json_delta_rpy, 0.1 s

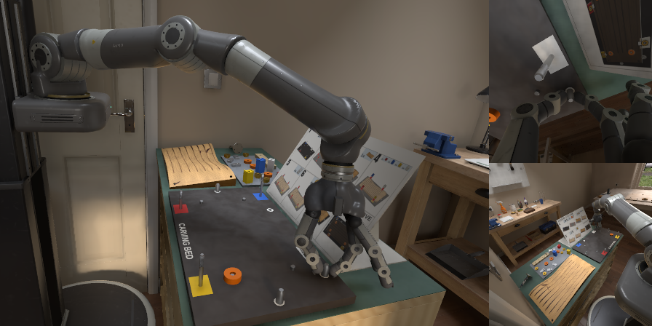R 603 -568 46, -4 -18 -98, 87 -50 5, 10, tips 0 -18 176, 30 105 171, 0 15 178, -30 105 171. Base. Camera 257 -969 407, 34 89 -32, 94 -32 9

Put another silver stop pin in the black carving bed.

{"arm": {"grip": 0.00, "thumb": {"thumb_x": 0.0, "thumb_y": -1.6, "thumb_z": 0.5}, "middle": {"middle_x": 0.0, "middle_y": 2.2, "middle_z": 1.1}}}
